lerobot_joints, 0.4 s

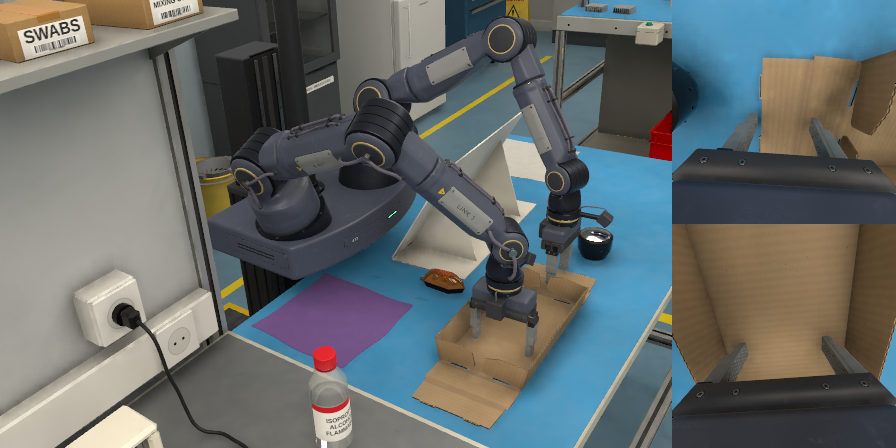R joints -3 68 9 80 -44 44 -51, 534 -87 15, 0 0 -100, 100 4 0, 99. L joints 2 59 -5 87 -23 34 17, 522 196 17, 1 -6 -100, 4 -100 6, 70. Torso joints 586. Base. Camera 1032 -1103 880, -59 66 -47, 77 63 -8
{"right_j1.pos": -2.8, "right_j2.pos": 67.6, "right_j3.pos": 9.3, "right_j4.pos": 80.5, "right_j5.pos": -43.6, "right_j6.pos": 43.6, "right_j7.pos": -50.6, "right_grip.pos": 90, "left_j1.pos": 1.9, "left_j2.pos": 59.4, "left_j3.pos": -4.7, "left_j4.pos": 87.4, "left_j5.pos": -22.8, "left_j6.pos": 33.7, "left_j7.pos": 17.3, "left_grip.pos": 63, "t1.pos": 586.4, "forward.pos": 0.0, "left.pos": 0.0, "turn_left.pos": 0.0}

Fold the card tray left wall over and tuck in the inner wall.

{"right_j1.pos": -2.6, "right_j2.pos": 68.9, "right_j3.pos": 8.8, "right_j4.pos": 80.3, "right_j5.pos": -44.1, "right_j6.pos": 42.4, "right_j7.pos": -50.4, "right_grip.pos": 91, "left_j1.pos": 1.9, "left_j2.pos": 59.8, "left_j3.pos": -4.8, "left_j4.pos": 87.2, "left_j5.pos": -22.8, "left_j6.pos": 33.5, "left_j7.pos": 17.4, "left_grip.pos": 63, "t1.pos": 585.4, "forward.pos": 0.0, "left.pos": 0.0, "turn_left.pos": 0.0}
